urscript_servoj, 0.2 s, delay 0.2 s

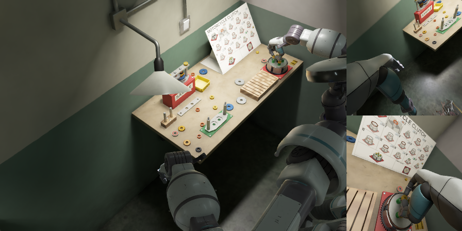R joints 32 72 -11 96 48 -61 36, 670 -664 97, -3 -6 -100, 93 -37 -1, 5, tips 24 39 133, 27 74 135, 9 55 78. L joints 69 105 -53 134 84 -58 26, 443 450 234, -25 4 -97, -95 17 25, 119, tips 22 14 152, 30 -130 154, 6 -130 154. Torso joints 476. Base. Camera -94 939 1428, 50 -47 -73, -73 -68 -6
servoj([0.5619, 1.2551, -0.1976, 1.6751, 0.8397, -1.0633, 0.6292]) # right
rq_move(244) # right
set_thumb([0.024, 0.039, 0.133]) # right
set_index([0.027, 0.074, 0.135]) # right
set_middle([0.009, 0.055, 0.078]) # right
servoj([1.2094, 1.8388, -0.9243, 2.3423, 1.4630, -1.0067, 0.4457]) # left
rq_move(0) # left
set_thumb([0.022, 0.014, 0.152]) # left
set_index([0.030, -0.130, 0.154]) # left
set_middle([0.006, -0.130, 0.154]) # left
set_torso([0.476])
set_base([0.000, 0.000, 0.0000])

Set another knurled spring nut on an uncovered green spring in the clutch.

servoj([0.5650, 1.2402, -0.2031, 1.6613, 0.8367, -1.0602, 0.6304]) # right
rq_move(255) # right
set_thumb([0.025, 0.043, 0.131]) # right
set_index([0.028, 0.069, 0.133]) # right
set_base([0.000, 0.000, -0.0002])
